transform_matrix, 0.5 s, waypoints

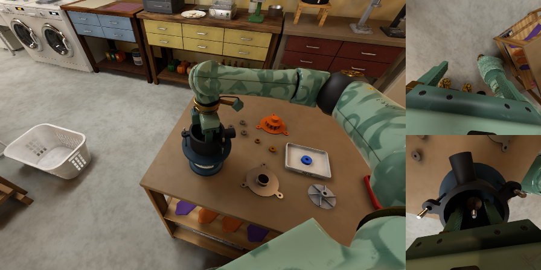R 467 -190 142, 0 0 -100, -98 20 0, 48. L 404 402 358, 0 0 -100, 0 -100 0, 110. Base. Head -23 48. Camera 122 -31 574, 61 -26 -74, -39 -92 0
right matrix: -0.199 -0.980 -0.003 0.467 -0.980 0.199 -0.003 -0.190 0.003 0.002 -1.000 0.142; gripper: 0.048
left matrix: 1.000 0.001 -0.004 0.404 0.001 -1.000 -0.002 0.402 -0.004 0.002 -1.000 0.358; gripper: 0.110
base: 0.000 0.000 0.000
head: -0.400 0.840

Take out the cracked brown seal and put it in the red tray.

right matrix: -0.199 -0.980 0.000 0.466 -0.980 0.199 -0.001 -0.190 0.001 -0.001 -1.000 0.127
